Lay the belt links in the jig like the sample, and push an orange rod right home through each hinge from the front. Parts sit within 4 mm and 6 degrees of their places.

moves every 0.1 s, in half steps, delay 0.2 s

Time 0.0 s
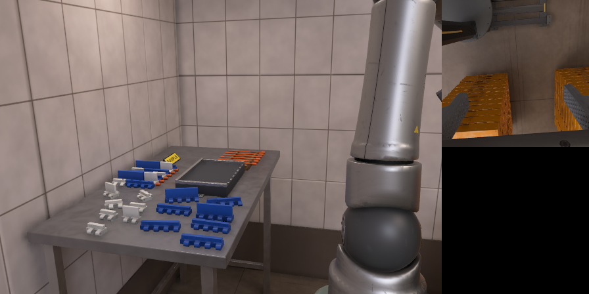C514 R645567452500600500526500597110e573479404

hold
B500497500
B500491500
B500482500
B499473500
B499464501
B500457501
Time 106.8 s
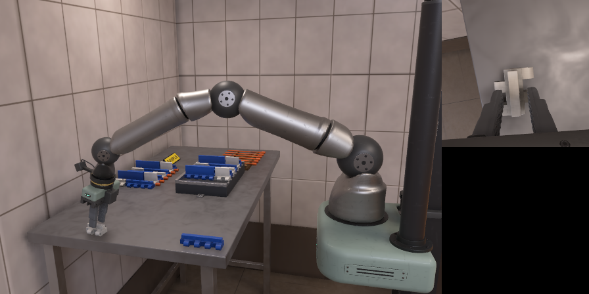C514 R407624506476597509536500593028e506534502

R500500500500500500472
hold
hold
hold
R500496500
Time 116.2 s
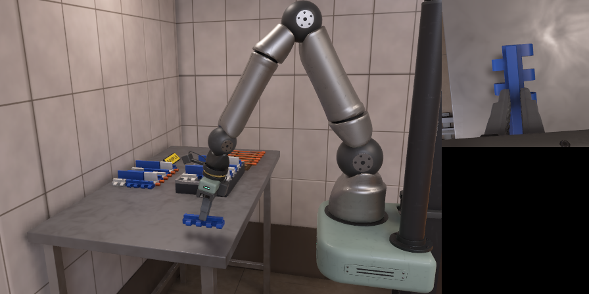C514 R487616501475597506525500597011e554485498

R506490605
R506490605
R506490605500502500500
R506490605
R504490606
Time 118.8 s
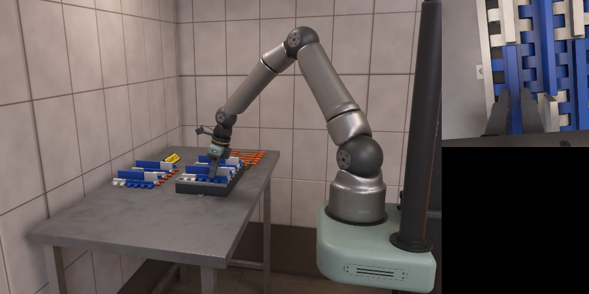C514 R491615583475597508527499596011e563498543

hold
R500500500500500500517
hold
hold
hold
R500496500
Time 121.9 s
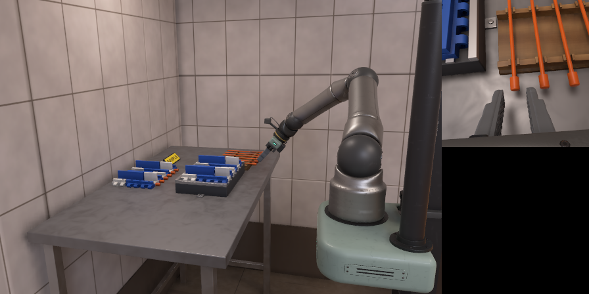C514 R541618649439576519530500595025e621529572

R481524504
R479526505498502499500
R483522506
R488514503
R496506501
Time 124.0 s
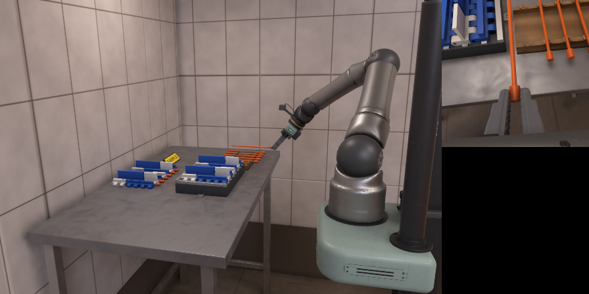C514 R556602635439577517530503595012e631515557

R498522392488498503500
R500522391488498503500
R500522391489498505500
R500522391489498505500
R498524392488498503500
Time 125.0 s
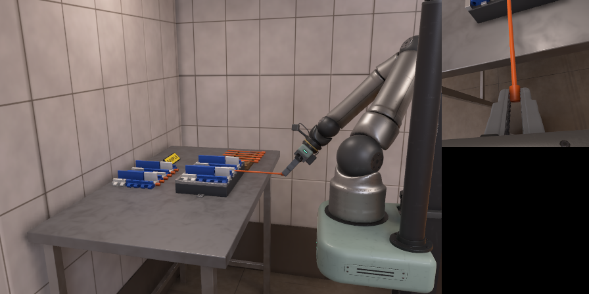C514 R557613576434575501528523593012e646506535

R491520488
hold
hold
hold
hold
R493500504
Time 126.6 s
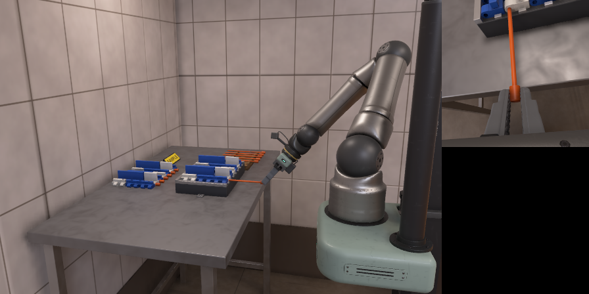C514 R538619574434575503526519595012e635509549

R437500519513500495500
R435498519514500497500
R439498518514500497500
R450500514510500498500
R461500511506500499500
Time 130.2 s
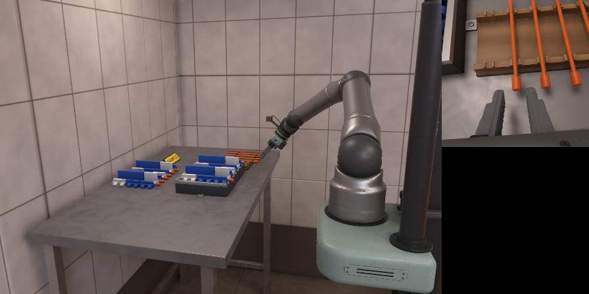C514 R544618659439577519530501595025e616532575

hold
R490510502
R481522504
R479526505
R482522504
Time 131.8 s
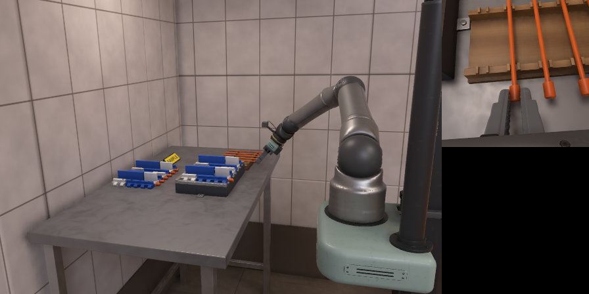C514 R540624660439577519530500595012e612537577

R584468472
R592464462
R588466453
R571472432496498501500
R548478415494498501500
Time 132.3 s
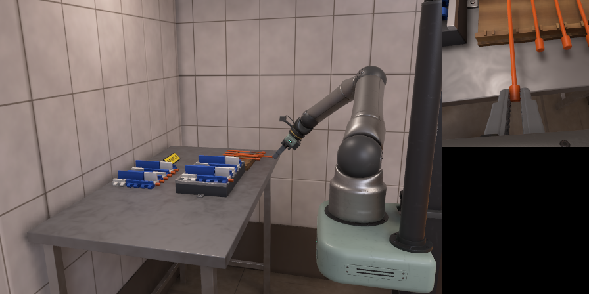C514 R558617654439577520531500595012e626528569

R520488401492498502500
R498496394492498502500
R485502393492498502500
R481504391493498504500
R479504392493498504500
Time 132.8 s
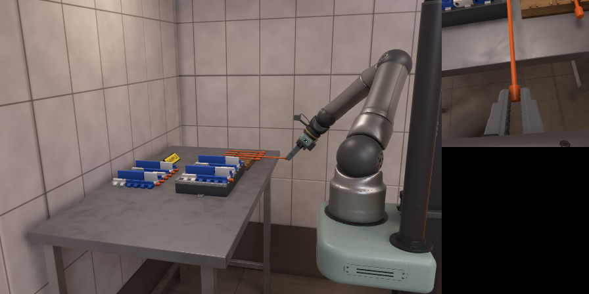C514 R569612629438577516530504595012e638516553

R480502394492498502500
R478502394492498502500
R478504394490498502500
R477510401492498502500
R475516411495498503500
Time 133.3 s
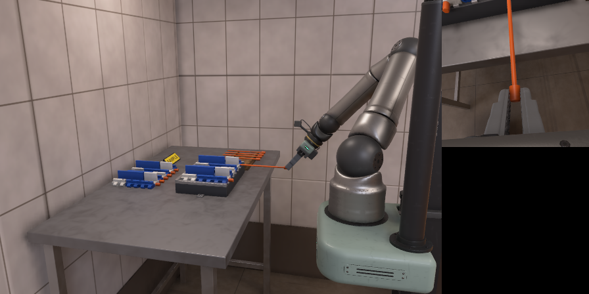C514 R563613596436576509528512595012e642507540

R475522438495498503500
R480526468496498501500
R487518489
hold
hold
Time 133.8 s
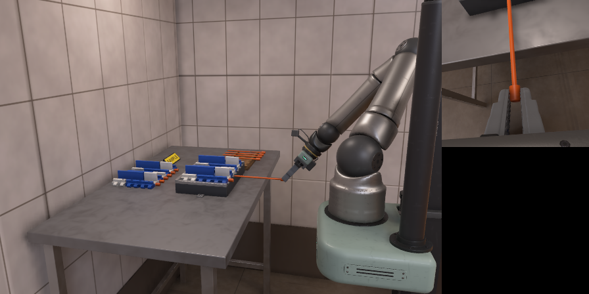C514 R557618579435575505527517595012e645508538

hold
R494500501
R486500503
R481500506
R477500507
R465500510502500500500
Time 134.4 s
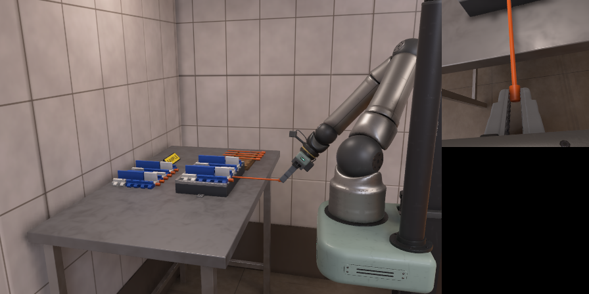C514 R555618579435576505527517595012e644508540

R452498515504500499500
R442498517506500499500
R439500518508500498500
R437500519510500498500
R435500519509500496500
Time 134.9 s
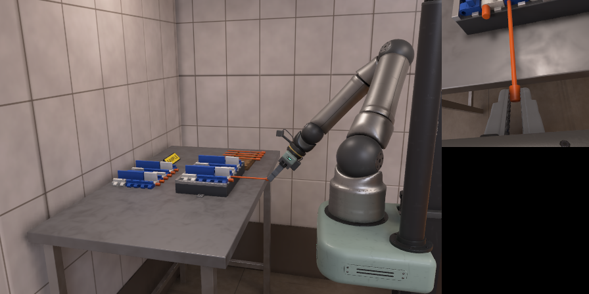C514 R542618583435576507527514595012e636508547

R434498517509500496500
R434498517510500498500
R439500518510500498500
R439500518508502498500
R448498514506500499500
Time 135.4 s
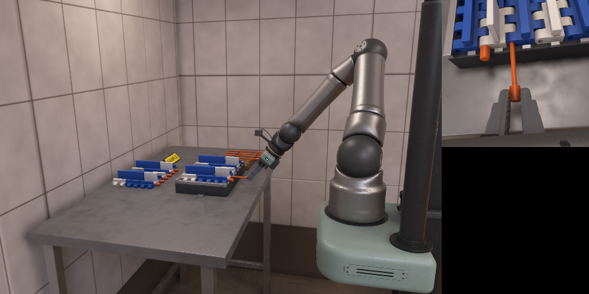C514 R524618588438577514527504596012e619507555

R460498511504500499500
R471500509
R479500507
hold
R498500500
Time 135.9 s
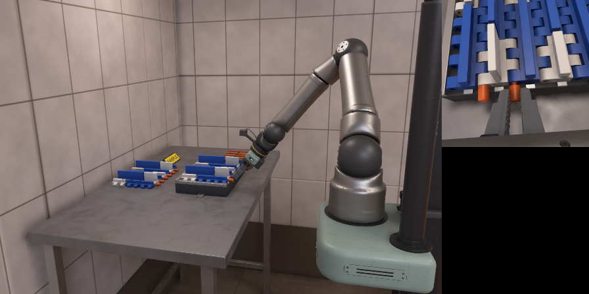C514 R512618591439577517527500596012e606506559

hold
hold
R500500500500500500513
hold
hold
hold
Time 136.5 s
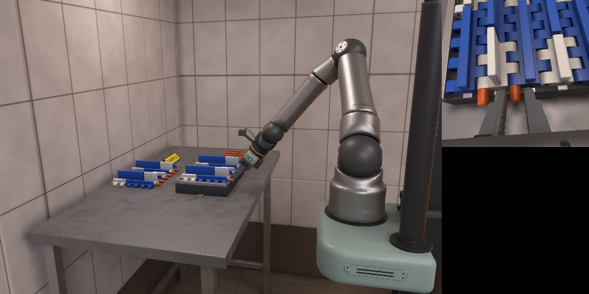C514 R511618592439577517527500596025e605507559

R504490499
R511474502
R524460517
R541452544
R547462571
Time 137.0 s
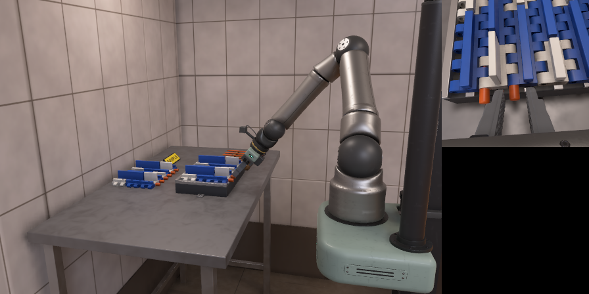C514 R513614592439577517527500596025e606505557

R545486588500502500500
R542504595e512524524
R541510597e509532531
R539514600e508538535
R541516599502502500500e507542537
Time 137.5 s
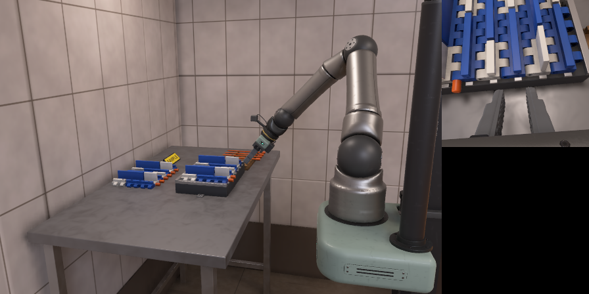C514 R525609614439577517528500596025e612504556

R539514598e504544536
R539512598e500548537
R539512598500502502500e498550537
R541514597e496554538
R538516594e492560539
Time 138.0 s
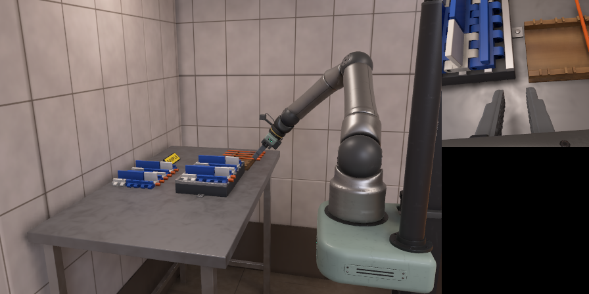C514 R537613642439577518528500596025e613517566

R535516590502502500500e490562537
R530516577e489558531
R523516556e491548523
R513512532500502500500
R505506511
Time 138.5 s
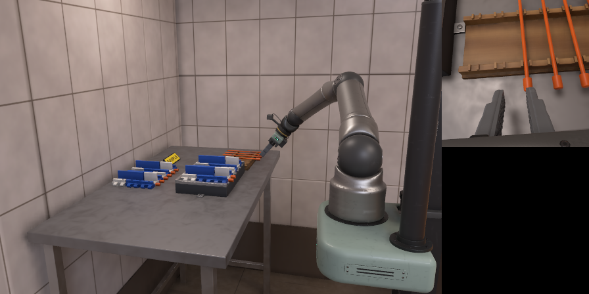C514 R546617666439577519529500596025e611533576

hold
hold
hold
R491512504
R481522506
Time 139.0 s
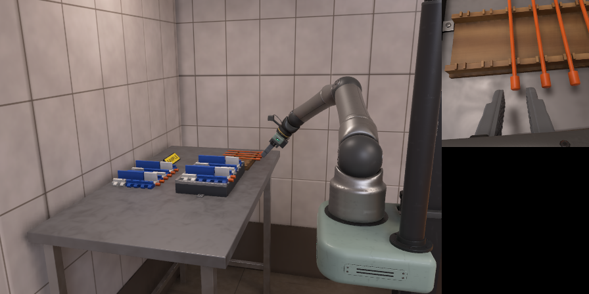C514 R547618668439577519530500595025e610537578

R477526505
R483522506
R491514504
R494504501
hold
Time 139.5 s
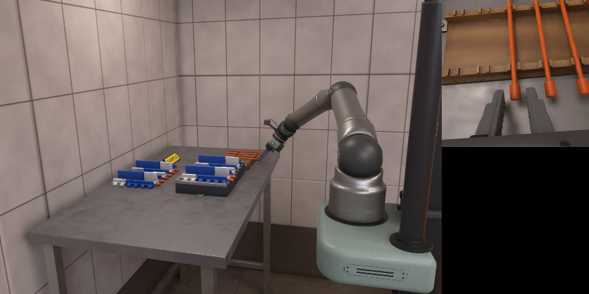C514 R543624670439577519530500595025e607542580

R500502500
R502500500500500500476
hold
R500500500
hold
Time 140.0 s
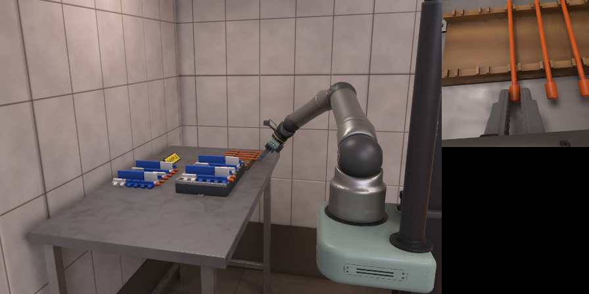C514 R543624670439577519530500595012e606542581

R502498500
R518492496
R539486489
R565476479
R585468470
R594464462
R587466451
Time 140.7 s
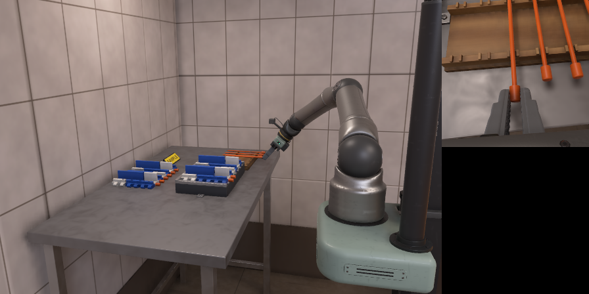C514 R551621667439577520530500595012e613538578

R570472430
R548478413
R520488401500498500500
R496496394
R483502391
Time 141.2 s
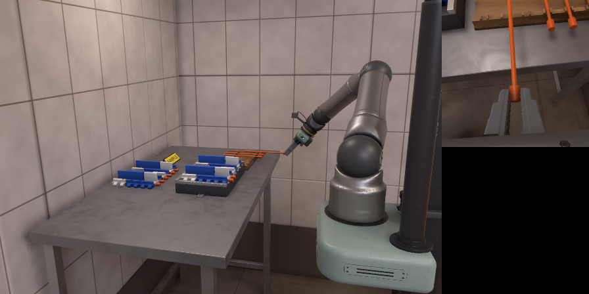C514 R572613650439577520530499595012e630522563

R479504392498498500500
R480504394498496500500
R480502394
R480502394500498500500
R480504394500498500500
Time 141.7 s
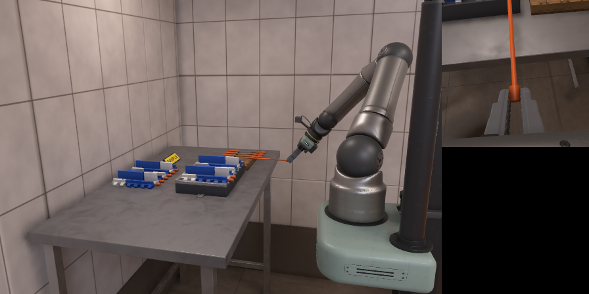C514 R568613620438577519529500596012e637509548

R477510401
R473516412498498500500
R475522438
R480526466
R487518487
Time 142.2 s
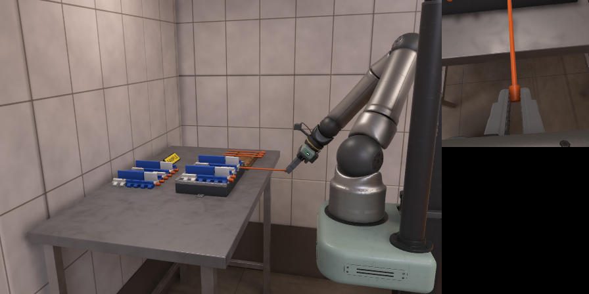C514 R562615592438577518528500596012e641504537

hold
hold
hold
hold
R495500503500498500500
R487500507
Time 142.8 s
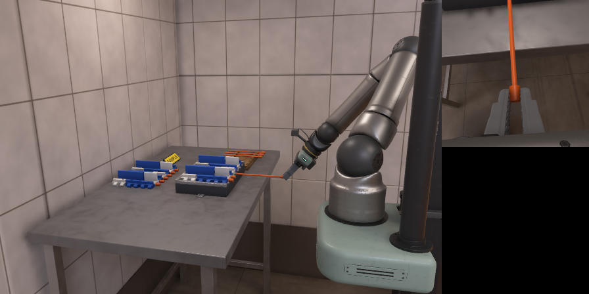C514 R559618588438577518527500596012e643506539

R481500508
R475500508
R463500510
R452500513
R442500515
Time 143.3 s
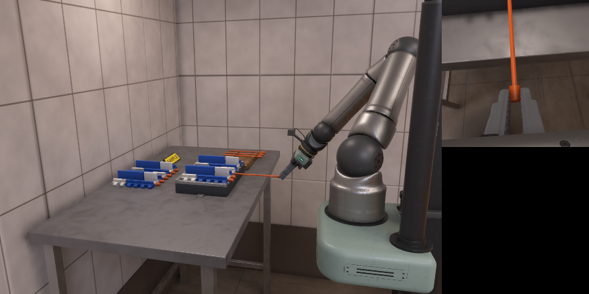C514 R555619589438577517526500596012e640507542

R437500519
R435500519
R434498517
R436498517
R437500519
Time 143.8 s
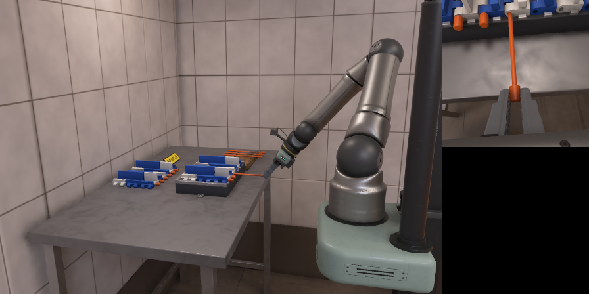C514 R539619594438577517526500596012e628507552

R435500519
R437498519
R448498514
R463500510
R475500508
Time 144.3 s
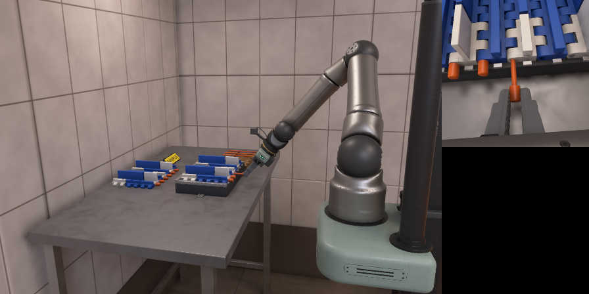C514 R521618599438577517526500596012e612508559

R481500506
R488500503
hold
R500498500
hold
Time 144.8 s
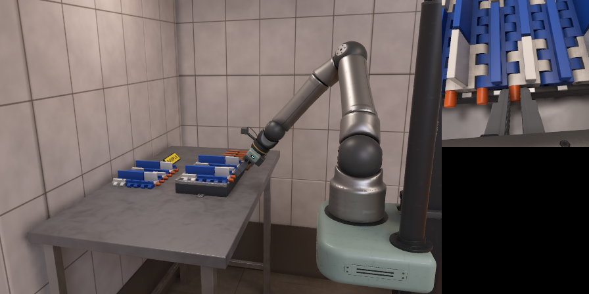C514 R514619601438577517526500596012e606509561

R500500500500500500513
hold
hold
hold
R502498500
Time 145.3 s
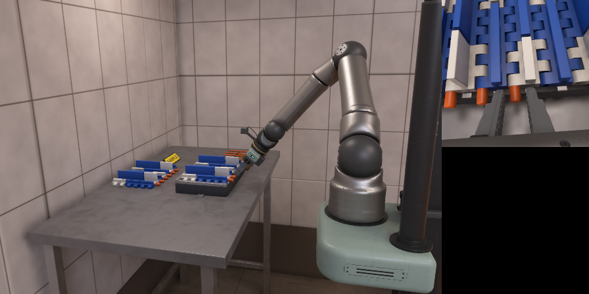C514 R514618601438577517527500596025e606508561

R508482500
R516464507
R532454532
R545456560e508476473
R548474581e505496497
R544494592500502500500
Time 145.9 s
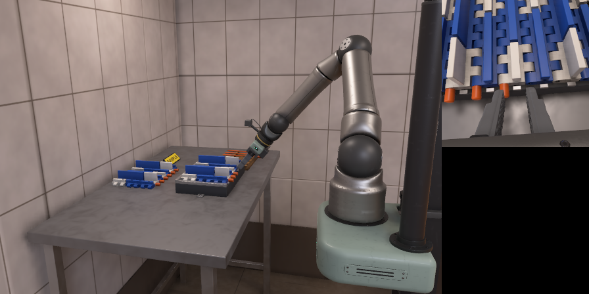C514 R519610606438577517527500596025e608504556

R543508599
R541514597
R539514598
R539514600502502500500
R541514599
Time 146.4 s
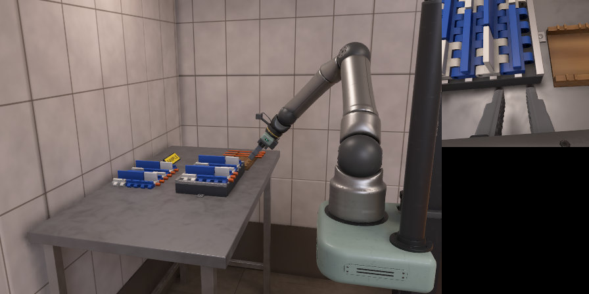C514 R531610632438577517527500596025e609509561

R541514597500502500500
R541512597500502500500
R539512598
R539514596
R535516588502504500500
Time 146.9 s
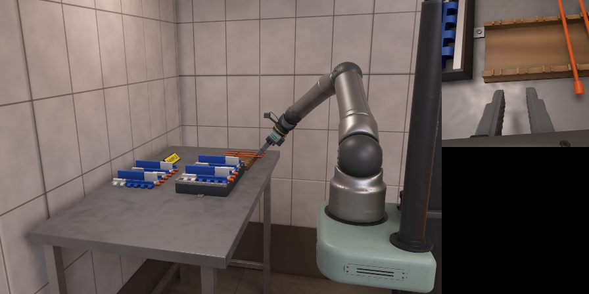C514 R543614660439577518528500596025e608525573

R527516566
R518516543
R509508522
R502502508
hold
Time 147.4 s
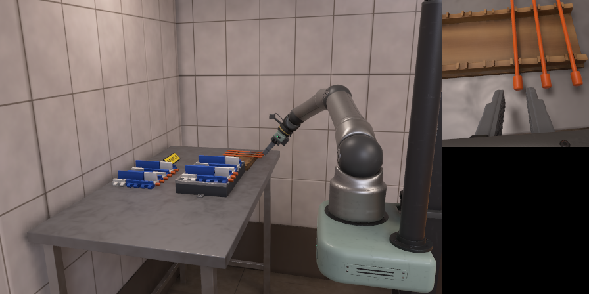C514 R550618678439577519530500596025e603544582

hold
R491512504
R481522506499500502500
R477528505
R483520506
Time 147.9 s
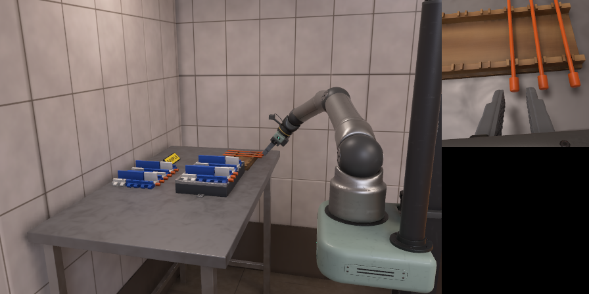C514 R549620679439577519530500595025e602547583

R491512504
R494506501
hold
hold
R500500500500502500476
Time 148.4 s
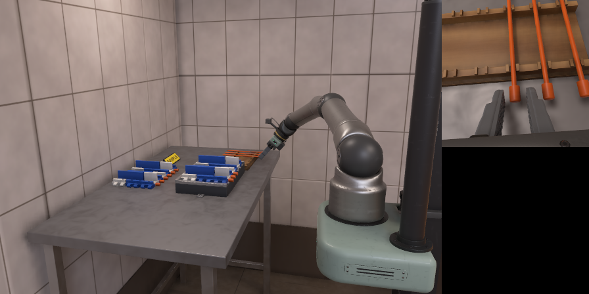C514 R546624680438576519530500595025e599552584

hold
hold
hold
R504498499
R513488495
R527478484
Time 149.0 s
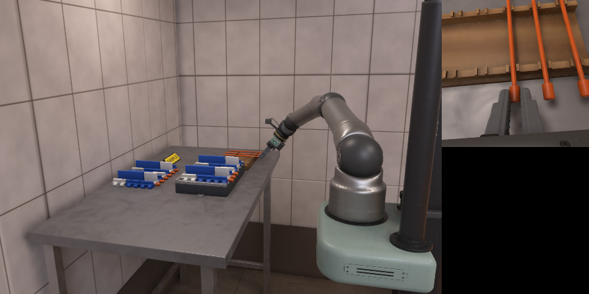C514 R546624680439576520531500595012e599551584

R540466462500498500500
R548462440
R543466418
R534476406
R525484402
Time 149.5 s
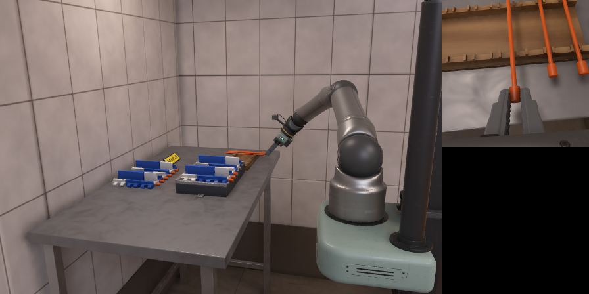C514 R554617672438576520530500595012e609538579

R520488399498498500500
R517490397
R517490397500496500500
R518490399
R518488399
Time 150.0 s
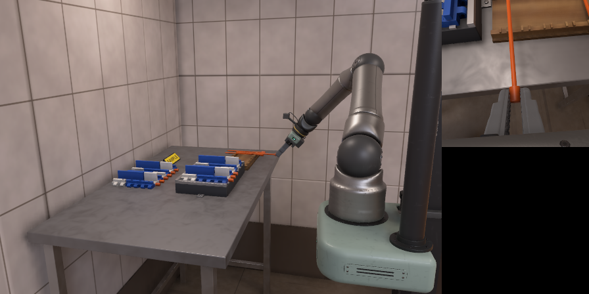C514 R561612644438576519530500595012e623517563

R518488399498498500500
R518490399
R514494400
R509502404
R492522422498498500500
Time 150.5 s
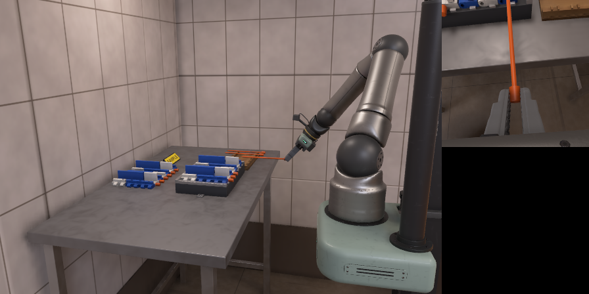C514 R566609616438576519528500596012e632504545

R479538443
R473542471500498500500
R475534491
R485520499
hold
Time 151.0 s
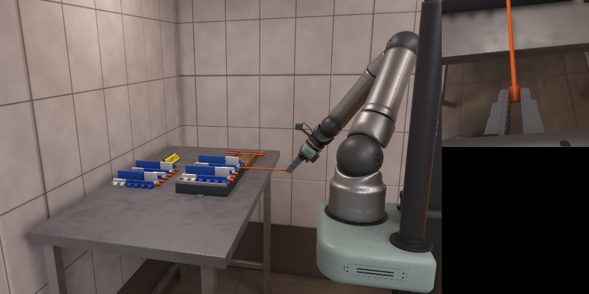C514 R564616597438576518527500596012e638504540

hold
hold
R493500504
R487500507
R481500508
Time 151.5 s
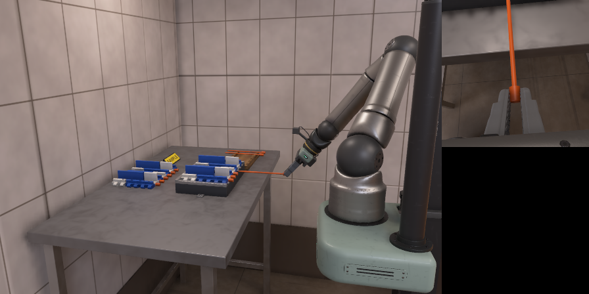C514 R562619597438577517527500596012e638506542

R475498508
R463500510
R452500513
R442500515
R439498518
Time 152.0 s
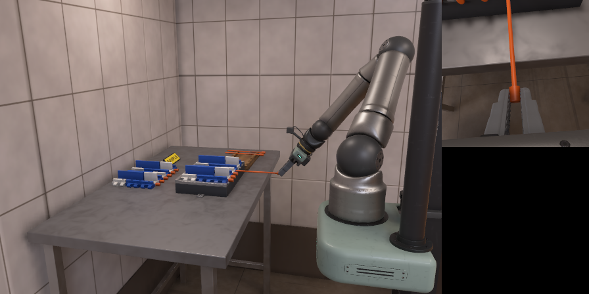C514 R555618599438577517527500596012e634506546

R437500519
R434500517
R434498517
R437498519500502500500
R435500519
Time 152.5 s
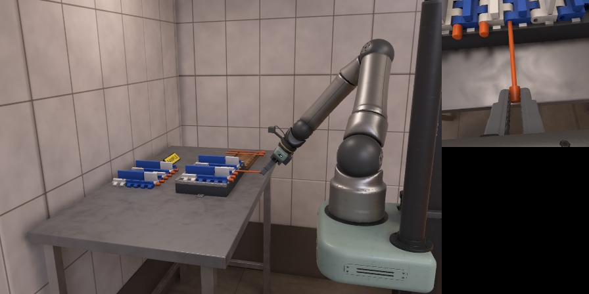C514 R538618604438577517527500596012e623508555

R436500517
R448500514
R463500510
R473498508
R481498506
